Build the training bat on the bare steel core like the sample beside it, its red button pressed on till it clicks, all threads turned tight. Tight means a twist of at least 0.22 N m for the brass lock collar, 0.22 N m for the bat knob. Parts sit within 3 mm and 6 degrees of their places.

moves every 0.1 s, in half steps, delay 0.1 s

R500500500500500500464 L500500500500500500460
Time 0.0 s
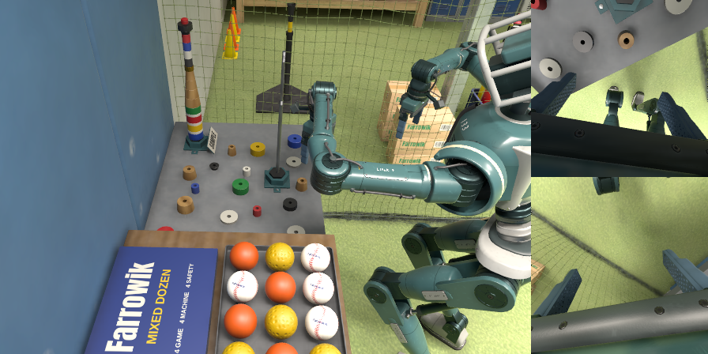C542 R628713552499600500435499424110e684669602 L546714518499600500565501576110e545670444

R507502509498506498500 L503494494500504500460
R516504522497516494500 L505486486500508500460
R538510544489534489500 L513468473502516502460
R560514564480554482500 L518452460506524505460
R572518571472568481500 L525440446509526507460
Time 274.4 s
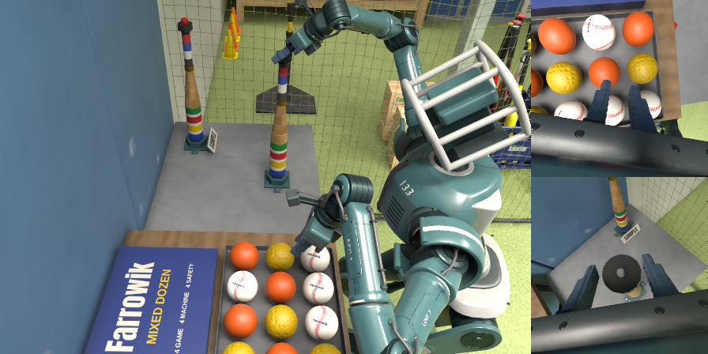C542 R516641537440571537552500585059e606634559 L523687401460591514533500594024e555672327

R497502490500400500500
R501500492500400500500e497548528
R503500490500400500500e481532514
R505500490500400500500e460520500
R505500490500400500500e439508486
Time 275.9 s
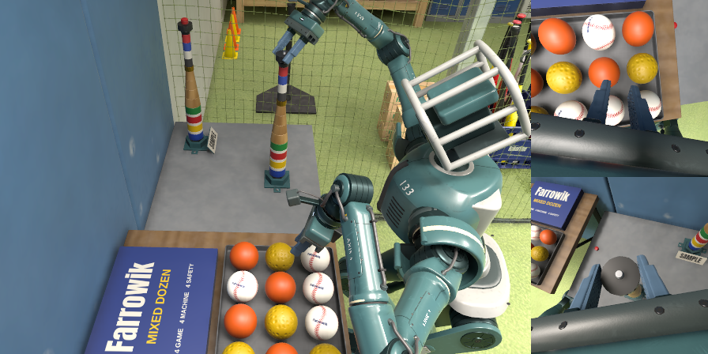C542 R516641534439571465450500587047e607648569 L523687401460591514533500594024e554672327

R499502510500600498500
R501502510500600498500
R503502508500602500500e472426431
R505500509500602500500e462424418
R507500509500602498500e446434409
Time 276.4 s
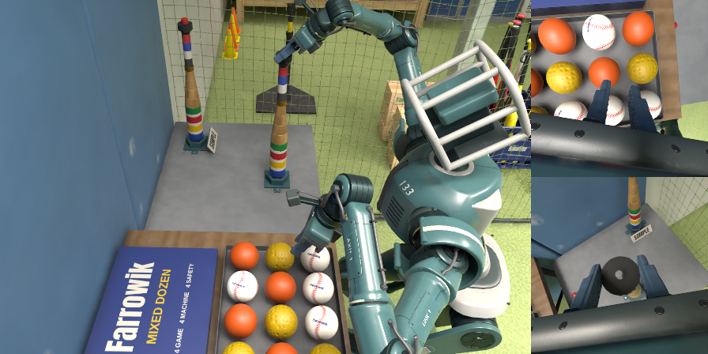C542 R515641537436571531545501590047e606634559 L523687401460591514533500594024e554672327

R507500507500602498500e433446403
R510500501500592500500e434464409
R508500499500572500500
R506498499500548500500
R502498498500522498500
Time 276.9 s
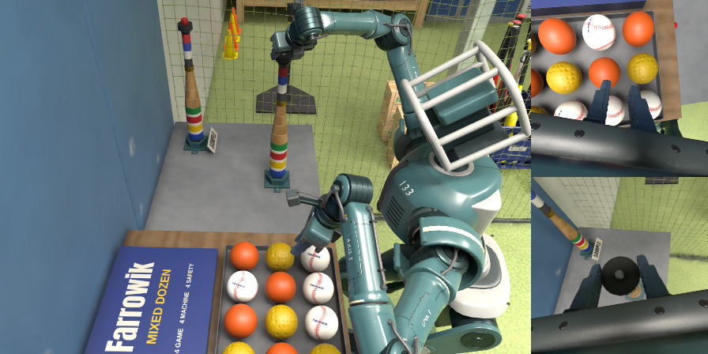C542 R517641539480571568596501528047e592622537 L523687401460591514533500594024e554672327

hold
R502498498500500500500
hold
hold
hold
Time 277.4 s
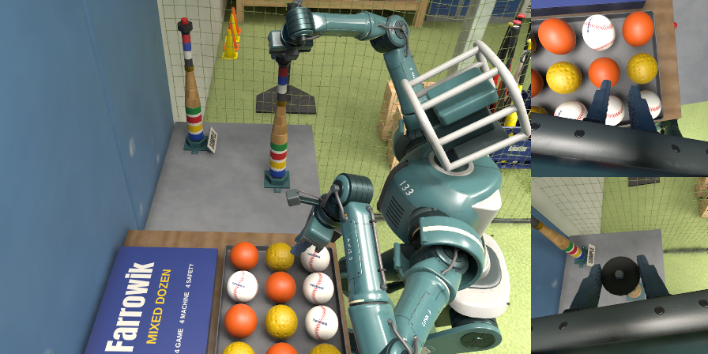C542 R518641539487571570598501518047e589622534 L523687401460591514533500594024e554672327

R500498500500500498513
hold
hold
R500502498
R498502500500488500500
R496502500500466500500
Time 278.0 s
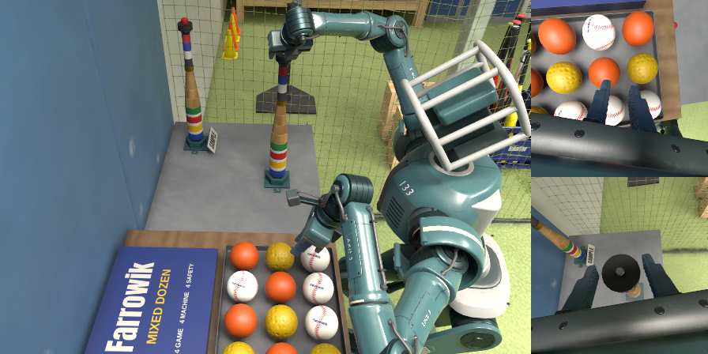C542 R518641538487571570598500518060e589622534 L523687401460591514533500594024e554672327

R496500500498442500500
R492500497498418500500
R492500495498406500500
R493500493500402500500
R493500491500400500500e550564583
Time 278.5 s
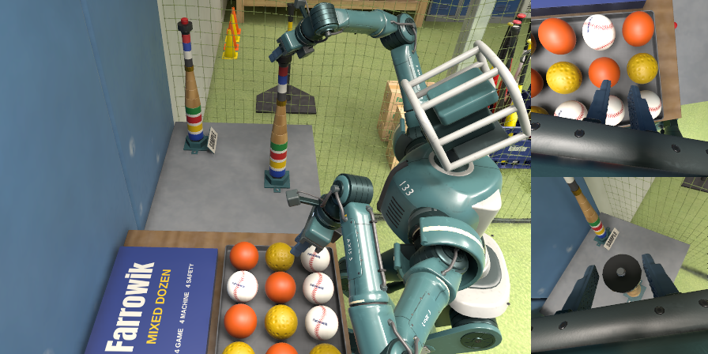C542 R516641538452571552573500568060e601627550 L523687401460591514533500594024e555672327

R495502491500400500500e539568572
R497502490498400500500e525568559
R499502490500400500500e508564545
R499500490500398500500e493552529
R503500490500400500500
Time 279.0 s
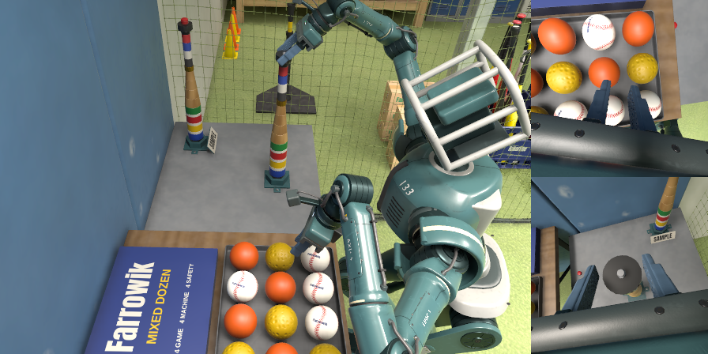C542 R515641535430571501501501600060e609644567 L523687401460591514533500594024e555672327

R505500490500400500500
R505500492500398500500
R505500492500408502500
R507500495500426502500
R504500496500464502481
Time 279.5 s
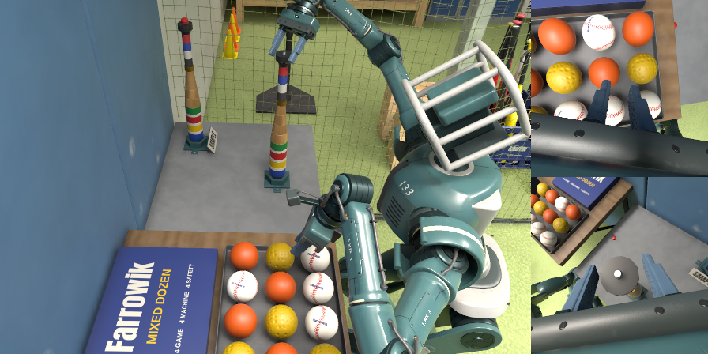C542 R516641533460571442418501558060e597650567 L523687401460591514533500594024e554672327

R498500500502510500500
R496500504502554500500e554502523
R495500506500582500500
R495500508500596500500
R495502510500600500500e556480505
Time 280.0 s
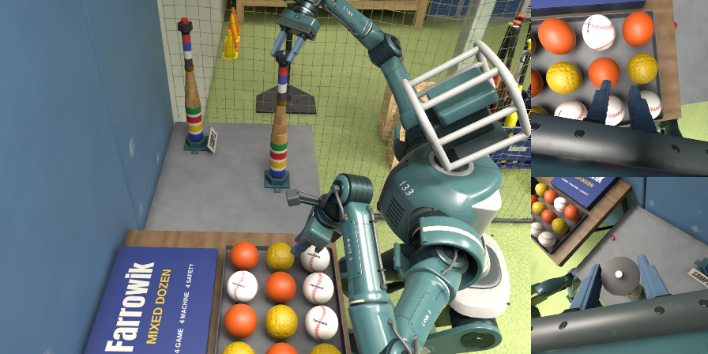C542 R516641534450571450429500570047e601650568 L523687401460591514533500594024e554672327

R495502510500602500500e539466490
R497502510500602500500e520454476
R499502510500600498500e500442462
R501502510500600498500e476440454
R503502508500602500500e457440442
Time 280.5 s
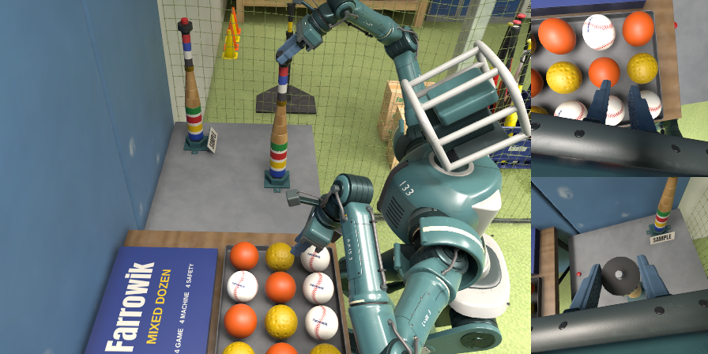C542 R515641536429571501502500600047e610641565 L523687401460591514533500594024e554672327

R505502509500602500500
R507502507500602498500e446434411
R507500507500600498500e441440400
R508500503500592500500
R508500501500576500500
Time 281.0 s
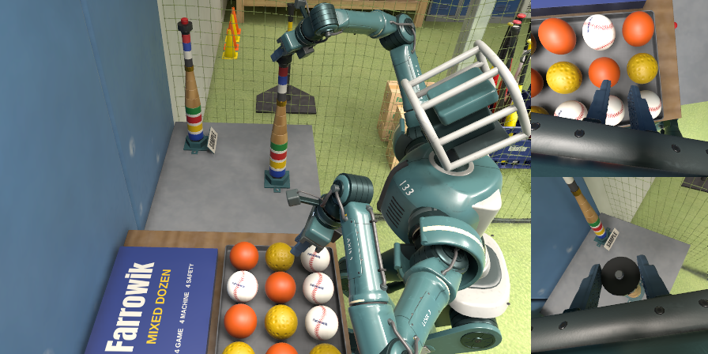C542 R516641538462571559584501554047e597625546 L523687401460591514533500594024e554672327

R506500499500550500500
R502500498500522500500
hold
hold
R500500500500500500512
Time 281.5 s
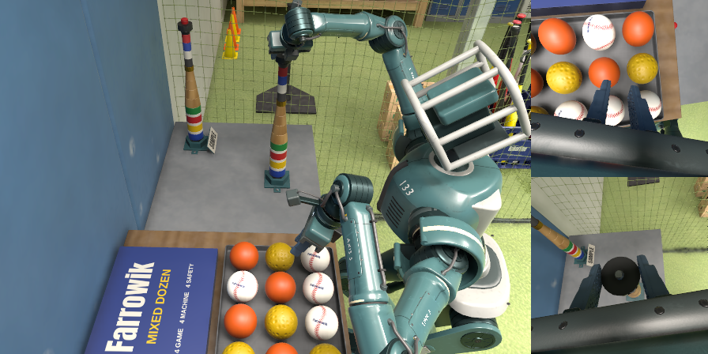C542 R518642539487571569598501518047e589623535 L523687401460591514533500594024e554672327

hold
hold
hold
R500500500500496500500
R498500500500478500500
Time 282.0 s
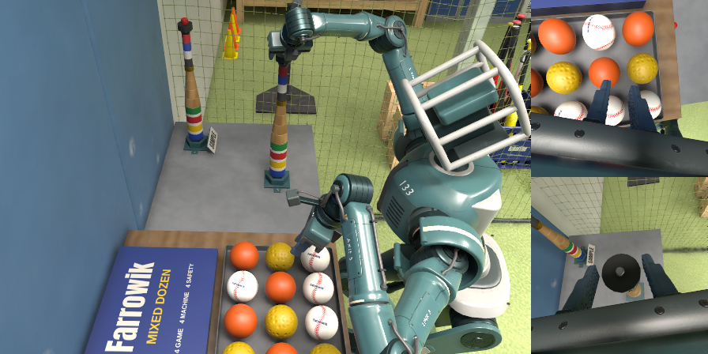C542 R518642539487571570598501518059e589623535 L523687401460591514533500594024e554672327

R496500500500454500500
R494500497498428500500
R492500495498410500500
R493500493500402500500e564548588
R493500493500400500500e556558584
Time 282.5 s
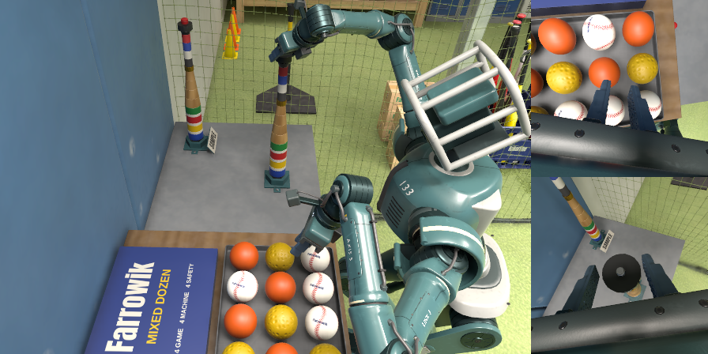C542 R517642538462571559584500554059e599627548 L523687401460591514533500594024e555672327

R493500491500400500500e543568574
R495502491500400500500e530572565
R499502490500400500500e515566550
R501500488500400500500e501554536
R501500490500400500500
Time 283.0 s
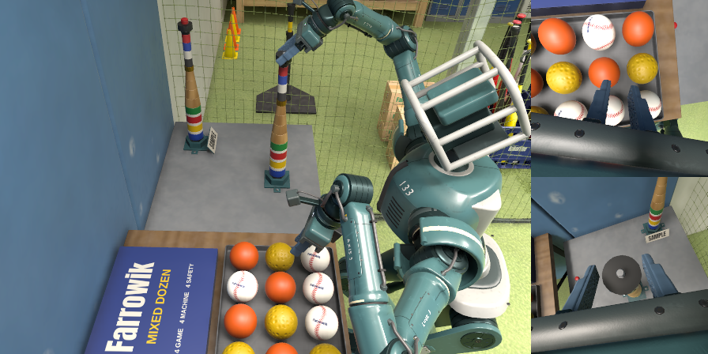C542 R515641536429571501501500600059e609643567 L523687401460591514533500594024e554672327

R503500490500398500500
R505500492500398500500
R507500491500402500500
R507500493500416502500
R505500494500442502482
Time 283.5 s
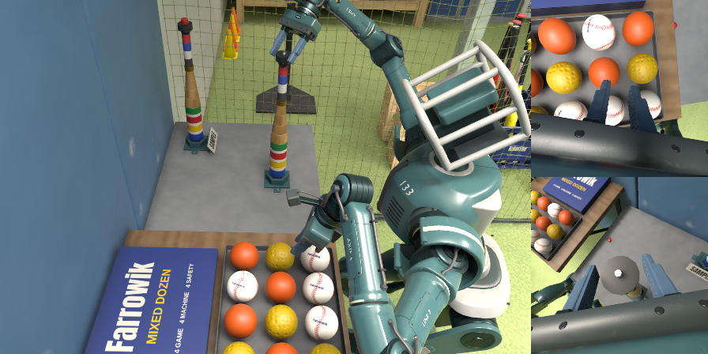C542 R516641534451571449429501570059e599650568 L523687401460591514533500594024e554672327

R500500498502488500500
R496502502502532500500e535498513
R495500506502570500500
R495502508500590500500
R493502507500598500493
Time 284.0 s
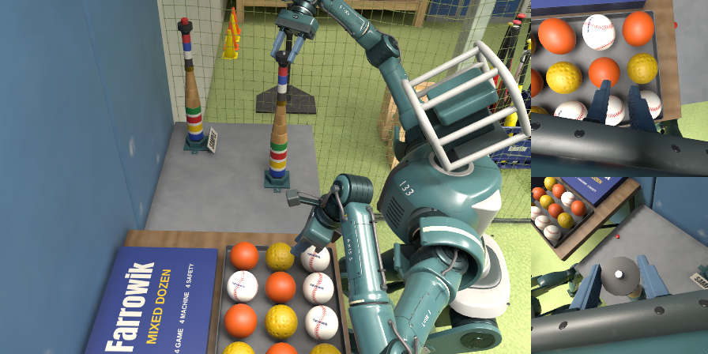C542 R516641533455571446423500564047e599650568 L523687401460591514533500594024e554672327

R495502510500600500504
R497502510500600500500e528460485
R499502510500600500500e513444469
R501502510500602498500
R501502510500602498500
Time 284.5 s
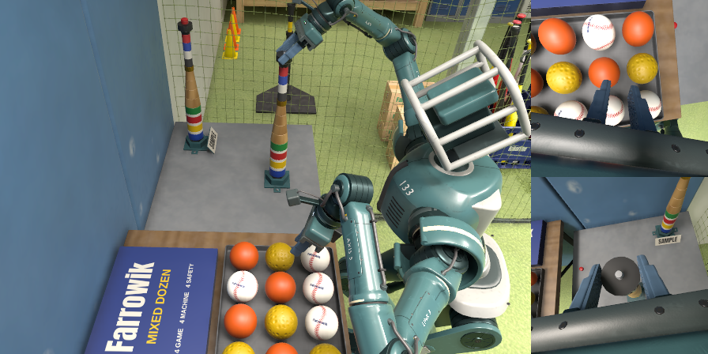C542 R515641536429570501501500600047e610643567 L523687401460591514533500594024e554672327

R503502508500602498500
R507502509500602498500
R507502507500600500500e443438406
R510502505500598500500
R508500501502584498500
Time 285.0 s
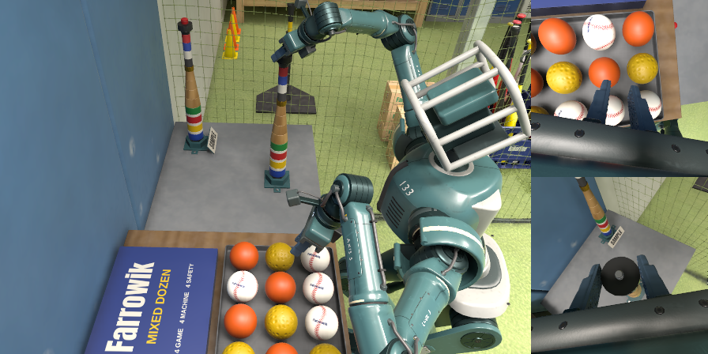C542 R516642538456571556579501561047e599626548 L523687401460591514533500594024e554672327

R506500501502564498500
R504500500500536500500
hold
hold
hold
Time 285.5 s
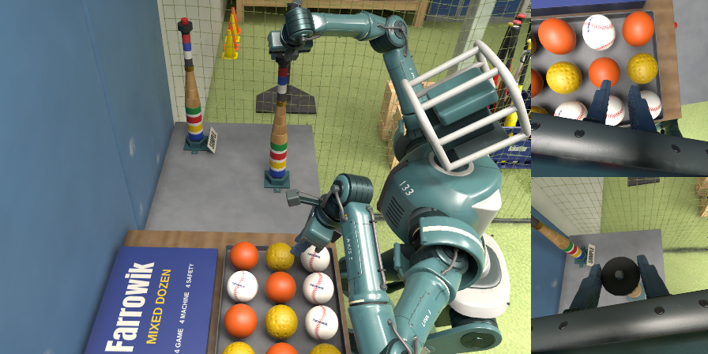C542 R518642539487571569598501518047e589622535 L523687401460591514533500594024e554672327

R500500498500500498512
hold
hold
hold
R500500500500496500500
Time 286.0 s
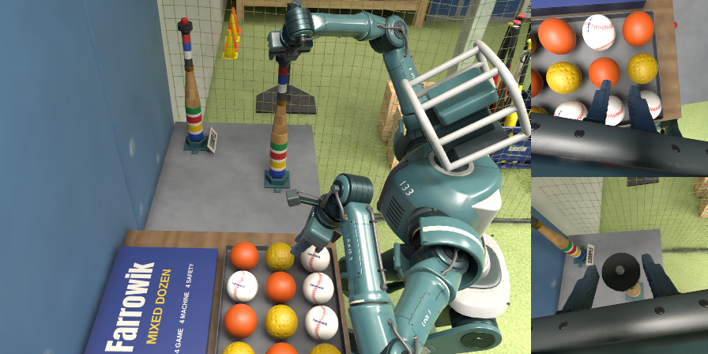C542 R518642538487571569598500518059e589622535 L523687401460591514533500594024e554672327

R498500500500478500500
R496500500500454500500
R494500499498428500500
R492500497498410500500
R490500495500402500500e566548591
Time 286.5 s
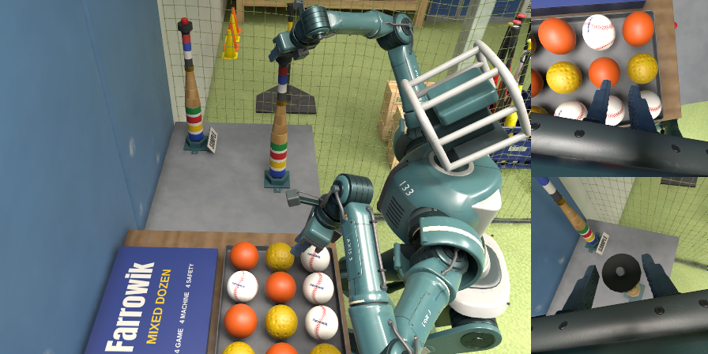C542 R517642538462571559584500554059e596624543 L523687401460591514533500594024e555672327

R493500491500400500500e558558584
R495500489498400500500e545568577
R497500490498400500500e530572567
R497502490500400500500e515568552
R499500490500400500500e501558536
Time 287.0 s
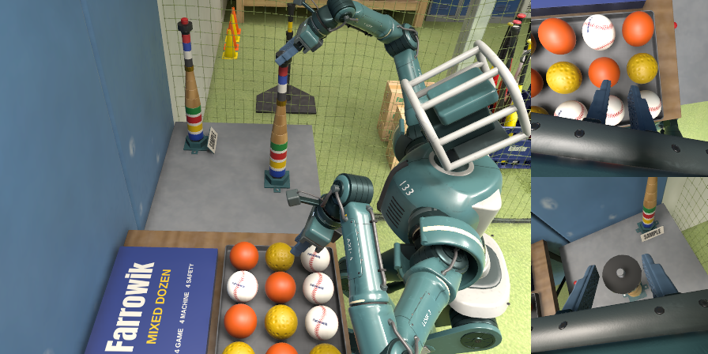C542 R515641536430571507510501599059e609640564 L523687401460591514533500594024e555672327

R501500490500400500500e486544523
R503500492500400500500
R505500492500398500500
R507502491500402502500
R507500493500418502500
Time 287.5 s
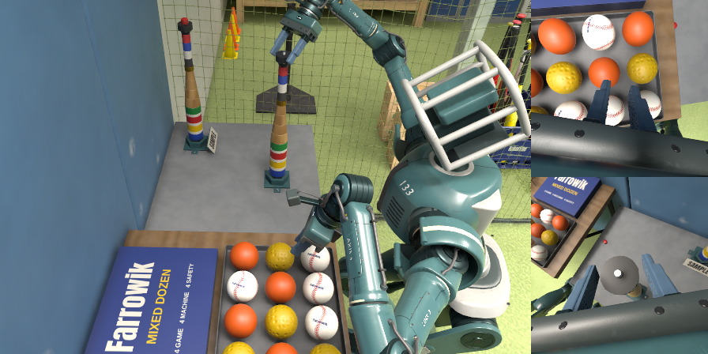C542 R516641534451571449428501570059e603650569 L523687401460591514533500594024e554672327

R505500494500442502482
R500500498500488500500
R498500502502532500500
R495500506502570500500e568500527
R493502507502592500500
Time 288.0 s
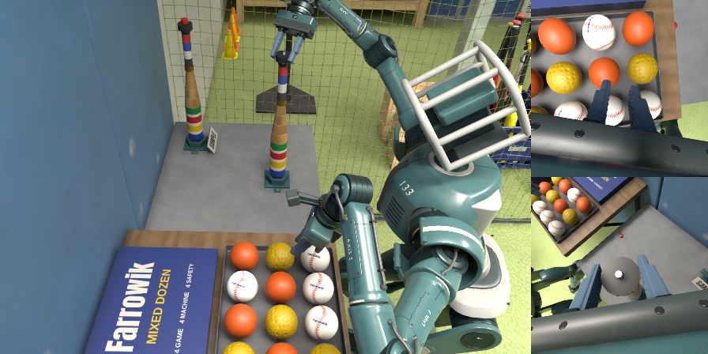C542 R516642533460571442418500557047e595650566 L523687401460591514533500594024e554672327

R493502509502600500493
R495502510500600500504
R497502510500600500500e530462485
R499502510502600500500e513446469
R501502510500602498500e492434455
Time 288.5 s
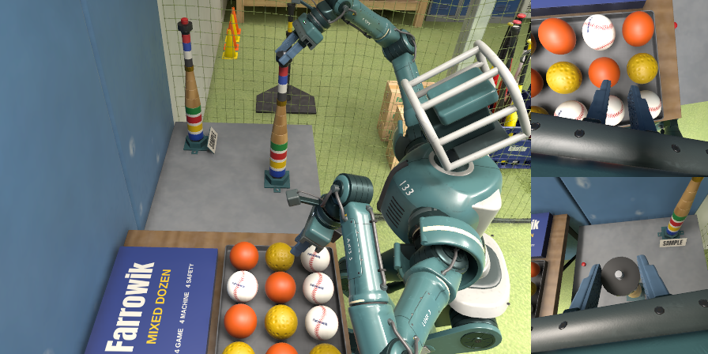C542 R515642535429571494493500600047e609646568 L523687401460591514533500594024e554672327

R503502510500600498500e467438447
R505502509500602498500e450438435
R505502507500602498500e441438420
R507502507502602498500e441436404
R510502505502598498500e439450402
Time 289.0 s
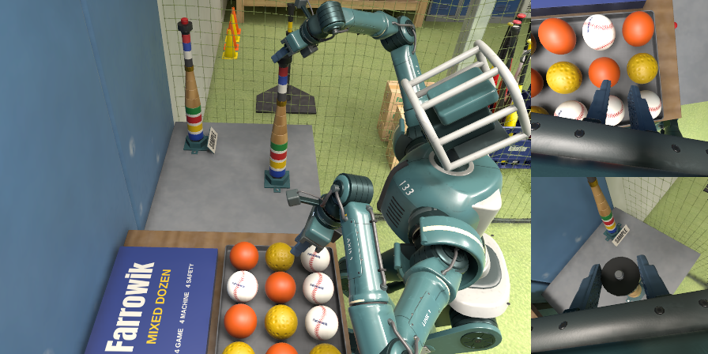C542 R516642538452571551573501568047e601630554 L523687401460591514533500594024e554671327

R510500503502584500500e442468414
R506500499500564498500
R504500498500534498500
hold
hold
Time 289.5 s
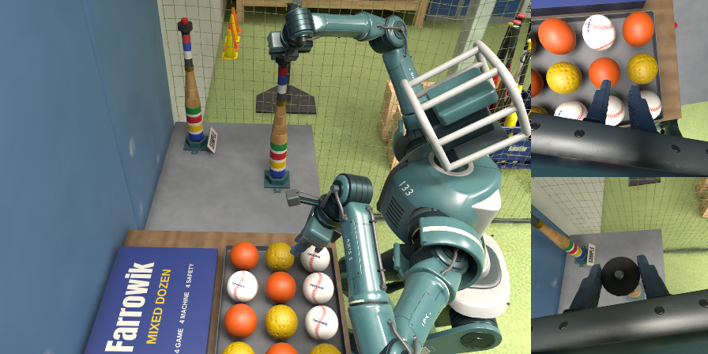C542 R517642538486571570598501519047e589623535 L523687401460591514533500594024e554672327

R500500500500500498500
hold
hold
R500500500500500498512
hold
